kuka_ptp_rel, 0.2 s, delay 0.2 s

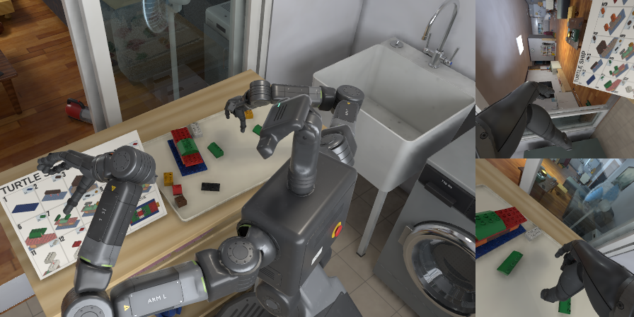R joints 59 72 -53 121 52 -80 61, 460 -348 108, 0 1 -100, 96 -28 0, 51, tips 15 2 124, 15 92 125, 6 44 74, -10 40 65, -21 39 59. L joints 98 63 -45 126 52 -110 1, 424 370 412, 37 69 -62, -92 36 -15, 96, tips 15 12 123, 21 -106 124, 4 -106 125, -13 -107 122, -28 -104 102. Torso joints 275. Base. Camera -268 670 1201, 40 -57 -72, -80 -60 4

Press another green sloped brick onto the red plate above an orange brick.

R: PTP_REL {A1 -3.75, A2 6.45, A3 -2.43, A4 -2.71, A5 4.18, A6 11.22, A7 -7.50}
R: GRIP(51.4)
